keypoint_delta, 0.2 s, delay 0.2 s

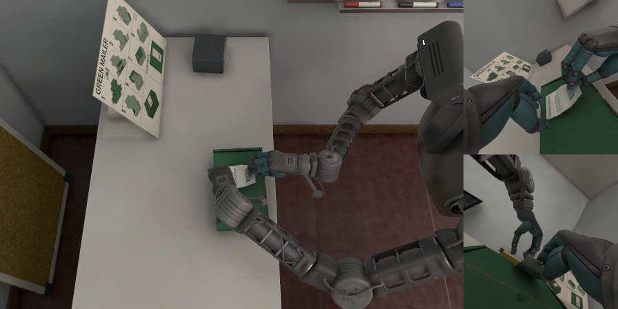R 60 1246 556, -82 57 3, -57 -82 1, 0, tips 15 41 123, 21 52 125, 4 53 124, -12 47 121. L -23 1248 515, -4 99 16, 29 16 -94, 32, tips 15 -23 124, 21 -70 125, 4 -70 125, -13 -71 122. Base. Camera 2147, 0 90 44, 100 0 0

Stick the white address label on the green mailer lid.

R504512500500500501500500501t499508497i500493497m500496498r500500500 L498511552501502496498500505t500500500i500499500m500500500r500500500 B500500500
